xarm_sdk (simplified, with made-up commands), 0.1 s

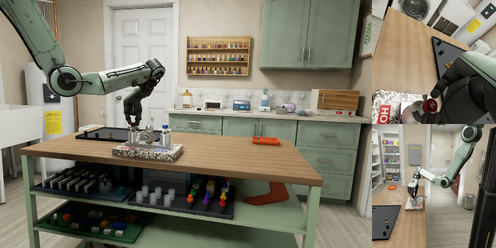R 532 -125 965, 1 0 -100, 26 96 0, 17, tips 19 31 149, 20 82 150, 8 52 90, -14 48 79. Base. Camera -340 -804 1143, 89 42 -17, 43 -90 2
arm.set_servo_cartesian([531.8, -124.8, 965.2, 179.8, 0.3, 164.7])
arm.set_gripper_position(125)
arm.move_thumb(18.9, 31.0, 148.5)
arm.move_index(19.9, 81.8, 150.3)
arm.move_middle(8.2, 52.2, 89.9)
arm.move_ring(-13.7, 48.3, 79.2)
base.move(0.0, 0.0, 0.0)

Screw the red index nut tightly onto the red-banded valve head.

arm.set_servo_cartesian([532.4, -125.1, 965.0, 179.9, 0.2, 164.5])
arm.set_gripper_position(87)
arm.move_thumb(19.9, 35.0, 148.5)
arm.move_index(20.9, 76.8, 150.3)
arm.move_middle(8.2, 52.7, 89.7)
arm.move_ring(-13.8, 49.0, 78.5)
base.move(0.1, 0.0, 0.0)
